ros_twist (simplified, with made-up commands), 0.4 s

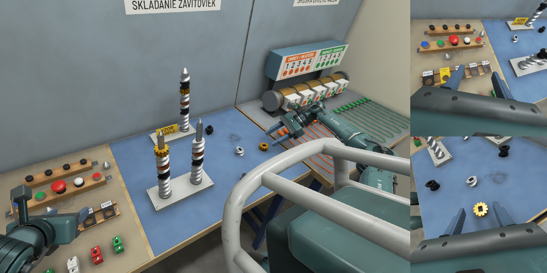R 528 -451 62, 25 73 -64, 94 -33 -1, 62. L 452 296 144, 70 -28 -66, -37 -93 1, 62. Base. Camera 61 175 651, 65 -41 -64, -48 -87 7

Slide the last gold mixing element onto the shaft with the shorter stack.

right_twist: {linear: {x: 0.003, y: 0.004, z: -0.009}, angular: {x: 0.00, y: -0.02, z: 0.00}}
right_gripper: {position: 0.062}
left_twist: {linear: {x: 0.000, y: 0.000, z: 0.000}, angular: {x: 0.00, y: 0.00, z: 0.00}}
left_gripper: {position: 0.062}
cmd_vel: {linear: {x: 0.000, y: 0.000}, angular: {z: 0.000}}
